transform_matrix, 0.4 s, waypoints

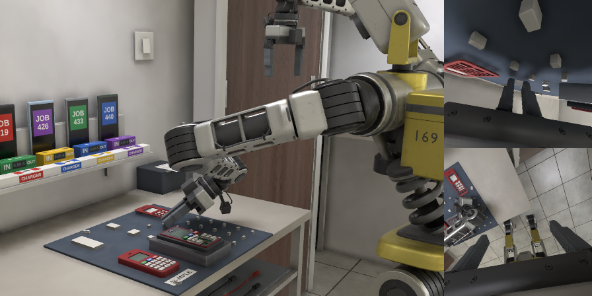R 401 -44 392, 0 0 -100, 0 -100 0, 110. L 478 289 27, 40 68 -61, -86 50 0, 15. Base. Camera -486 1020 466, 71 -67 -20, -68 -73 2
right matrix: 1.000 0.000 0.000 0.401 0.000 -1.000 -0.001 -0.044 0.000 0.001 -1.000 0.392; gripper: 0.110
left matrix: -0.308 -0.865 0.397 0.478 -0.531 0.502 0.683 0.289 -0.790 0.000 -0.614 0.027; gripper: 0.015
base: 0.000 0.000 0.000

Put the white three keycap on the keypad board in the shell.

left matrix: -0.311 -0.864 0.395 0.478 -0.531 0.503 0.681 0.289 -0.788 0.002 -0.616 0.023; gripper: 0.012
